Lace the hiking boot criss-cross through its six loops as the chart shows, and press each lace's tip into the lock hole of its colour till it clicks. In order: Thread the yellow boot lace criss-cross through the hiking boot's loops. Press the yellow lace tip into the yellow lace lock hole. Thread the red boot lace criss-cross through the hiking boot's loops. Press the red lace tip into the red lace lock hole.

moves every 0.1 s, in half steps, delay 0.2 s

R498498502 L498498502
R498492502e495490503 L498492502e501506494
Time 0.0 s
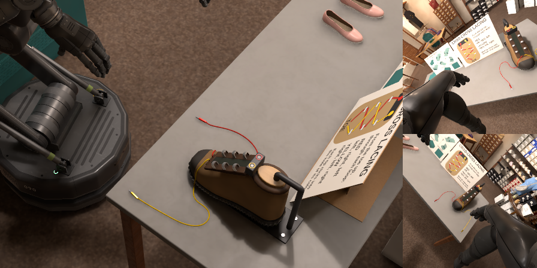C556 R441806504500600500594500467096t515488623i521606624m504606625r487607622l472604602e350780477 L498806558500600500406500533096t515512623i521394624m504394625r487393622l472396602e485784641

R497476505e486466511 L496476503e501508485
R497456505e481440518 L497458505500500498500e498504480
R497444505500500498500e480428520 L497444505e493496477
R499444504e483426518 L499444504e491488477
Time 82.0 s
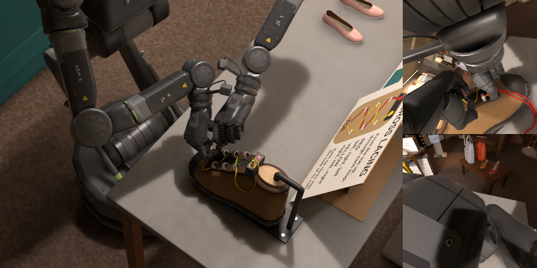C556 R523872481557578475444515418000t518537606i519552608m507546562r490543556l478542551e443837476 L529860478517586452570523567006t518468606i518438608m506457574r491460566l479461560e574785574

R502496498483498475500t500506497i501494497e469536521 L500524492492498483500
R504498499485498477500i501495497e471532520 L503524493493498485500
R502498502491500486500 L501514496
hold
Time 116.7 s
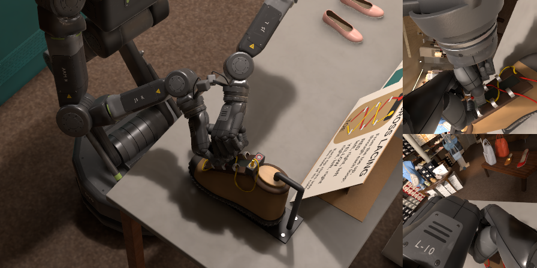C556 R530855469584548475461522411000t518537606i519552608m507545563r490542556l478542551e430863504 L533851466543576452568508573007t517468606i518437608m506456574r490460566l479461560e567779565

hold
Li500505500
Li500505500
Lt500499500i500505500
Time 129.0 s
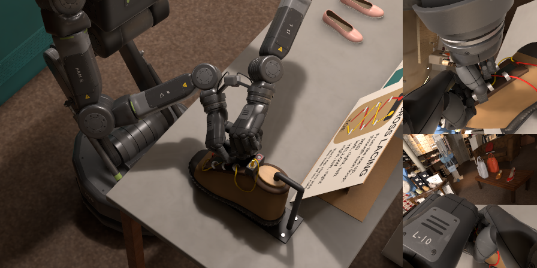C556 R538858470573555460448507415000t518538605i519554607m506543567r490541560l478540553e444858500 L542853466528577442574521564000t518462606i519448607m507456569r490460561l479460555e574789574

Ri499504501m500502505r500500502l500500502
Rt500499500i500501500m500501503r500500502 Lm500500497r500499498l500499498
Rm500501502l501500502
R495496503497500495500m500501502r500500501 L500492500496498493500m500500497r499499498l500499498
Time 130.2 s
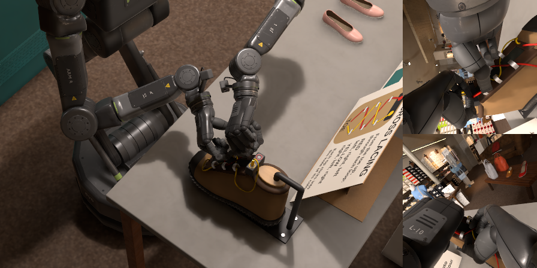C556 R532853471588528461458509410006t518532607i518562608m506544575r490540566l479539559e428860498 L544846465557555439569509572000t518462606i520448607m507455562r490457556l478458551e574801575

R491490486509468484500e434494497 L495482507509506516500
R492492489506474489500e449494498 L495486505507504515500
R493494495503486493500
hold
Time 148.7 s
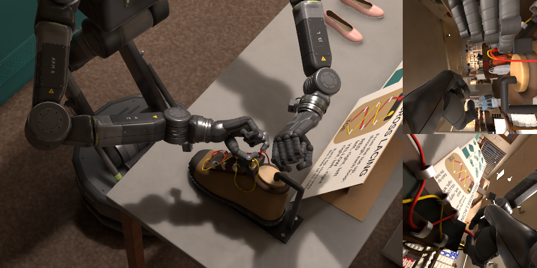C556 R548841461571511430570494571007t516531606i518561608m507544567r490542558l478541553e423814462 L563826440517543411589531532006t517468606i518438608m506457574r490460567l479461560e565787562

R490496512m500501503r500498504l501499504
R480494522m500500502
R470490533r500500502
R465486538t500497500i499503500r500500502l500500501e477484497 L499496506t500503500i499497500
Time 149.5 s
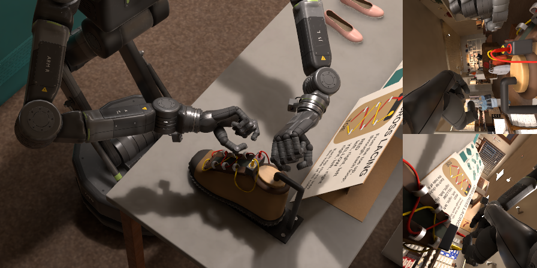C556 R538838469571511430570494571014t517526607i517568608m507543574r490540566l478539560e415810461 L563825442518546413589531534015t517474606i517432608m506456574r490460567l479461560e567782565

R449448502 L491462606538478517500
R451446500 L491464608540478518500
R453448499 L491466608542478518500
R453450499 L493468604540480516500
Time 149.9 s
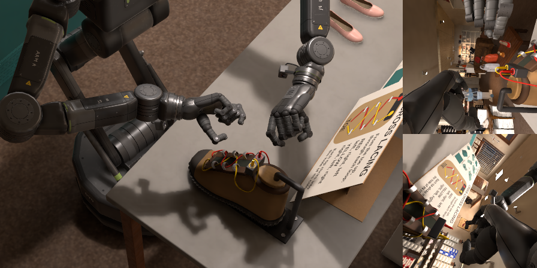C556 R528828471571511430570494571026t516518607i516576608m507543574r490540566l478539560e404803462 L562819461522565428580530552027t516482607i516424608m506456574r490460567l479461560e571760580

R461456500 L495472587533482514500
R471466500 L497478566527486511500e458430523
R486482501 L499488537
L501496514507498503500
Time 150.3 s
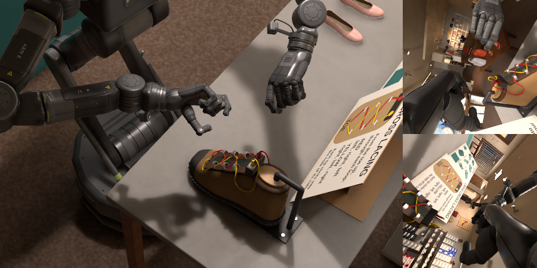C556 R519819470571511430570494571027t516518607i516576608m507543574r490540566l478539560e395797464 L560814480523583448569524568027t516482607i516424608m506456574r490460567l479461560e563740587

hold
hold
hold
hold
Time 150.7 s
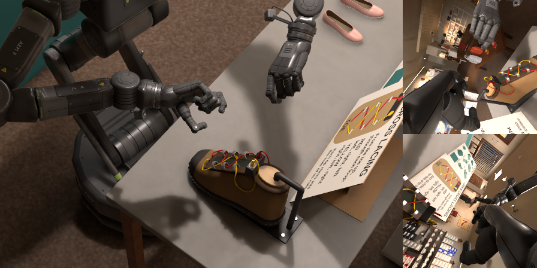C556 R518818470571511430570494571027t516518607i516576608m507543574r490540566l478539560e394797465 L560814483522586453567522571027t516482607i516424608m506456574r490460567l479461560e562739588

hold
hold
hold
hold
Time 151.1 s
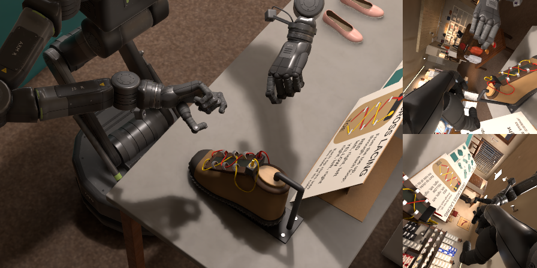C556 R518818470571511430570494571027t516518607i516576608m507543574r490540566l478539560e394797464 L560814483522586453567522571027t516482607i516424608m506456574r490460567l479461560e562739588

hold
hold
hold
hold
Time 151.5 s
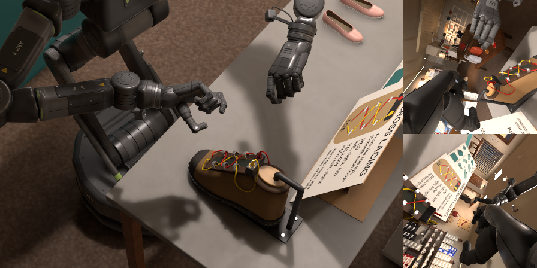C556 R518818470571511430570494571027t516518607i516576608m507543574r490540566l478539560e394797464 L560814483522586453567522571027t516482607i516424608m506456574r490460567l479461560e562739588

hold
hold
hold
hold
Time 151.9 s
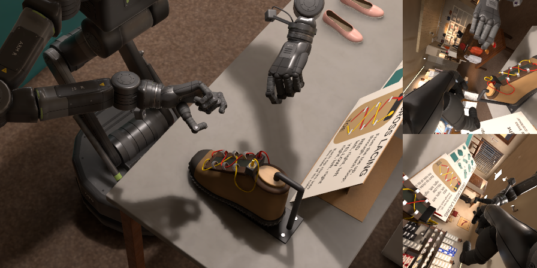C556 R518818470571511430570494571027t516518607i516576608m507543574r490540566l478539560e394797464 L560814483522586453567522571027t516482607i516424608m506456574r490460567l479461560e562739588

done
